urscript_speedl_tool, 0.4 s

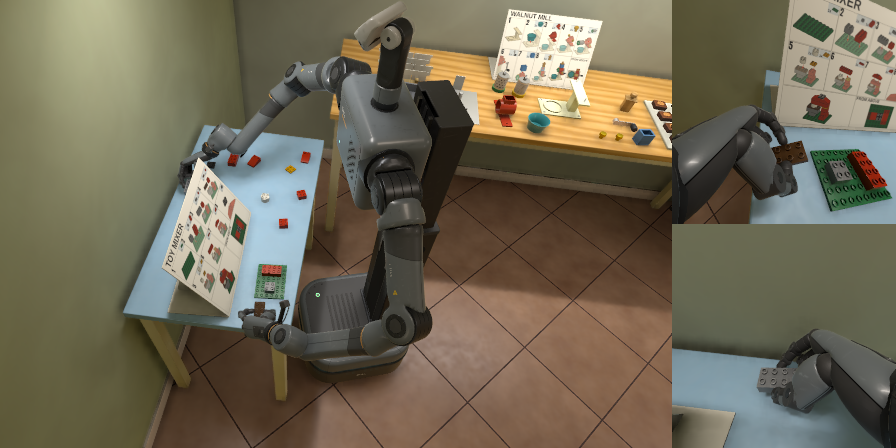R -440 1281 1156, -7 79 -60, -97 9 23, 13, tips 16 27 123, 25 68 125, 6 44 70, -13 41 63. L -139 1282 650, 2 67 74, 99 -14 10, 14, tips 18 -25 108, 26 -66 110, 6 -45 64, -14 -43 57. Base. Camera 1328, 6 79 62, 100 -7 0

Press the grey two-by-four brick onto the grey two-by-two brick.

speedl(in_tool([0.005, -0.186, -0.099, 0.15, -0.05, -0.10]), a=5) # right
rq_move(254) # right
set_thumb([0.000, 0.000, 0.000]) # right
set_index([0.000, 0.000, 0.000]) # right
set_middle([0.000, 0.000, -0.009]) # right
set_ring([0.000, 0.003, -0.009]) # right
speedl(in_tool([0.000, 0.000, 0.000, 0.00, 0.00, 0.00]), a=5) # left
rq_move(254) # left
set_thumb([0.000, 0.000, 0.000]) # left
set_index([0.000, 0.000, 0.000]) # left
set_middle([0.000, 0.000, 0.000]) # left
set_ring([0.000, 0.000, 0.000]) # left
set_base([0.000, 0.000, 0.000])
